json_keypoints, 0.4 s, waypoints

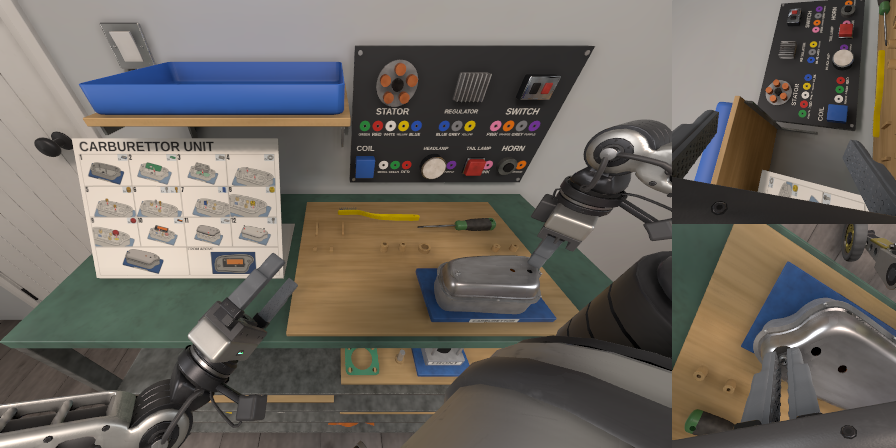R 161 -521 116, 0 0 -100, -19 98 0, 8. L 344 -102 155, 30 -91 30, 32 -20 -93, 110. Base. Head -33 40. Camera 111 -46 448, 64 -42 -64, -54 -84 0
{"right": {"points": [161.2, -521.0, 235.6, 163.8, -535.0, 115.7, 158.6, -507.5, 115.6]}, "left": {"points": [308.7, 6.9, 118.8, 365.0, -115.0, 94.5, 324.0, -88.7, 215.0]}, "base": [0.0, 0.0, 0.000], "head": [-0.575, 0.698]}

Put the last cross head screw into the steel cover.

{"right": {"points": [161.6, -520.3, 235.7, 164.9, -538.1, 115.7, 158.2, -502.8, 115.7]}, "left": {"points": [309.0, 7.0, 119.2, 365.3, -115.0, 94.9, 324.3, -88.7, 215.4]}, "base": [0.1, 0.0, 0.000]}
